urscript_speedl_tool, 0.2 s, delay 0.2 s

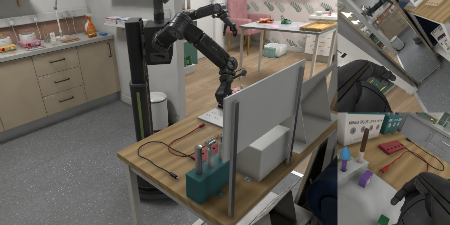R 245 571 1221, 21 96 -16, -63 1 -78, 21, tips 12 16 105, 13 63 105, 5 36 62, -8 34 55, -18 33 50. L 403 405 2060, 0 100 0, -70 0 72, 77, tips 13 5 105, 20 -84 106, 5 -84 106, -8 -34 55, -18 -33 50. Base. Camera 1495, -3 43 90, 100 6 0

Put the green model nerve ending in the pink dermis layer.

speedl(in_tool([-0.016, -0.003, 0.049, -0.03, 0.00, 0.11]), a=5) # right
rq_move(211) # right
set_thumb([0.000, 0.031, 0.000]) # right
set_index([0.000, -0.023, 0.000]) # right
set_middle([0.000, 0.000, 0.000]) # right
set_ring([0.000, 0.000, 0.000]) # right
set_little([0.000, 0.000, 0.000]) # right
speedl(in_tool([0.000, 0.000, 0.000, 0.00, 0.00, 0.00]), a=5) # left
rq_move(13) # left
set_thumb([0.000, 0.000, 0.000]) # left
set_index([0.000, 0.000, 0.000]) # left
set_middle([0.000, 0.000, 0.000]) # left
set_ring([0.000, 0.000, 0.000]) # left
set_little([0.000, 0.000, 0.000]) # left
set_base([0.000, 0.000, 0.00])
